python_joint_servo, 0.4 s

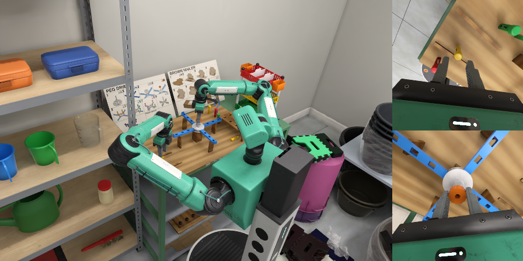R joints 115 41 -94 105 -69 97 -154, 537 -176 171, 1 0 -100, -62 78 0, 32. L joints 134 34 -121 114 -59 72 -95, 493 134 121, 1 -1 -100, 33 -94 2, 34. Torso joints 455. Base. Camera -418 921 1166, 53 -60 -60, -71 -70 7
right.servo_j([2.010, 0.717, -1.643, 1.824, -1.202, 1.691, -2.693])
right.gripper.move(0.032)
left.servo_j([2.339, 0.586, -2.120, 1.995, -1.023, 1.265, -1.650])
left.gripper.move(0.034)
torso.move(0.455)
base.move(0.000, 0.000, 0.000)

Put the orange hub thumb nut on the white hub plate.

right.servo_j([2.001, 0.721, -1.645, 1.832, -1.211, 1.684, -2.692])
right.gripper.move(0.000)
